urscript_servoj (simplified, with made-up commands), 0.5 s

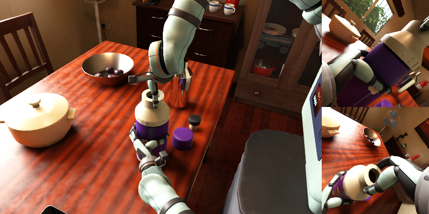R joints 124 25 -129 106 116 -78 172, 450 -112 260, 0 -1 -100, 55 -84 0, 62, tips 13 2 104, 17 77 105, 4 76 105. L joints 19 3 -35 67 146 -27 -31, 447 -103 128, -3 -100 3, -100 3 0, 81, tips 14 13 102, 18 -97 98, 4 -98 100. Torso joints 328. Base. Camera 227 407 674, 28 -73 -63, -92 -38 4
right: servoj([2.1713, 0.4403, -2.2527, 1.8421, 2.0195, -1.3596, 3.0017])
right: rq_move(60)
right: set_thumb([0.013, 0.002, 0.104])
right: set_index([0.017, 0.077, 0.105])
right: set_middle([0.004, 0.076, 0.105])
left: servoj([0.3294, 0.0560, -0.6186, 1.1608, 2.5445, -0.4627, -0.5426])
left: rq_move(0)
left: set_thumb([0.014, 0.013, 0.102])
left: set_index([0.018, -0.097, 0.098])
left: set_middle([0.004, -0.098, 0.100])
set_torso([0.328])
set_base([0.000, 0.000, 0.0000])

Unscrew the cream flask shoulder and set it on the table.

right: servoj([2.0305, 0.7881, -2.1657, 2.1235, 1.1902, -1.1059, 2.4175])
right: rq_move(118)
right: set_thumb([0.015, 0.036, 0.099])
right: set_index([0.017, 0.054, 0.104])
right: set_middle([0.003, 0.065, 0.103])
left: servoj([0.3297, 0.0512, -0.6134, 1.1489, 2.5475, -0.4733, -0.5461])
left: set_thumb([0.012, -0.021, 0.105])
left: set_index([0.018, -0.080, 0.102])
left: set_middle([0.004, -0.080, 0.103])
set_torso([0.329])
set_base([0.000, 0.000, -0.0001])
